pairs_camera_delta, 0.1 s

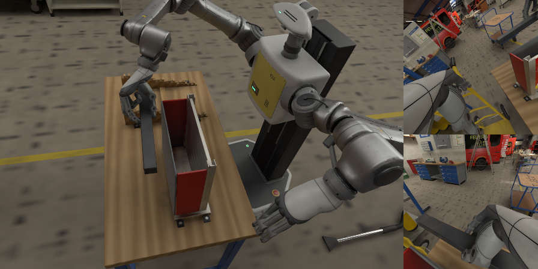R -182 -53 818, 23 91 33, -93 31 -20, 30, tips 13 18 134, 26 66 136, 6 64 135, -11 46 60. L 183 191 607, -9 64 76, 93 -22 29, 104, tips 9 10 133, 25 -112 135, 6 -113 135, -11 -113 131. Base. Camera 970, 9 -65 -76

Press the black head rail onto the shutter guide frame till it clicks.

R: position x=+51 y=-13 z=+4 rotation rx=-0.6 ry=-0.2 rz=+0.2 grip=-15 thumb thumb_x=+1 thumb_y=+42 thumb_z=-14 index index_x=-4 index_y=-22 index_z=-9 middle middle_x=-1 middle_y=-21 middle_z=-12 ring ring_x=+0 ring_y=-1 ring_z=+1 | L: position x=+0 y=+0 z=+0 rotation rx=-0.1 ry=-0.1 rz=+0.1 | base forward=+0 left=+0 turn_left=+0.0
